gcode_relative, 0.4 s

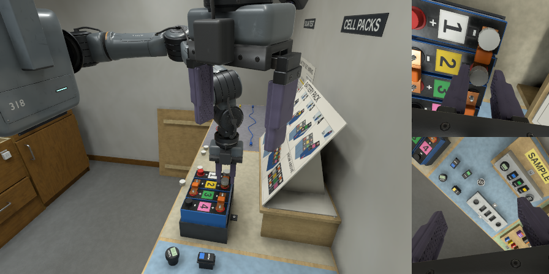R 604 -218 454, 2 6 -100, 85 -53 -1, 94. L 560 93 134, 0 0 -100, 100 5 0, 31. Base. Camera 621 -468 563, -19 87 -45, 98 20 -2

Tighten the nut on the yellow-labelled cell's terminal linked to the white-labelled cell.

T2 G91 G1 X0.2 Y-0.3 Z-0.3 A0.1 B0.1 C51.3 S30.7
